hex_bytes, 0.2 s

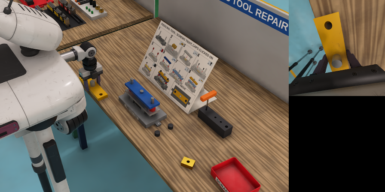R -274 1126 1360, 0 100 0, 82 0 57, 56. Base. Camera 1140, 0 66 75, 100 1 0

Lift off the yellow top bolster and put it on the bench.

8027F88338008008005D3800800800
